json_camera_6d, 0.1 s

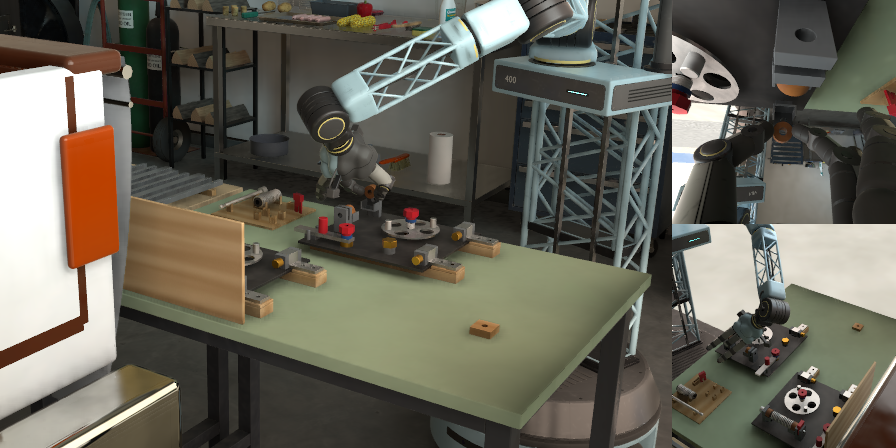R 67 -72 2069, 33 49 81, -87 -17 46, 23, tips 0 -26 175, 30 102 173, 0 21 178, -30 102 173. Base. Camera 674, 2 -95 -32
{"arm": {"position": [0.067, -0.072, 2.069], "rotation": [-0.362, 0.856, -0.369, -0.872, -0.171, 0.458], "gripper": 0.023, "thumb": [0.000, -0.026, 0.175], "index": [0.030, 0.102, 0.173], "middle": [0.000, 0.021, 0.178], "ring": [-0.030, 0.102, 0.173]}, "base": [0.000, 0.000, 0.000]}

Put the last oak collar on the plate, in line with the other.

{"arm": {"position": [0.067, -0.062, 2.073], "rotation": [-0.361, 0.856, -0.370, -0.873, -0.171, 0.457], "gripper": 0.008, "thumb": [0.000, -0.022, 0.174], "index": [0.030, 0.102, 0.173], "middle": [0.000, 0.014, 0.175], "ring": [-0.030, 0.103, 0.173]}, "base": [0.000, 0.000, 0.000]}
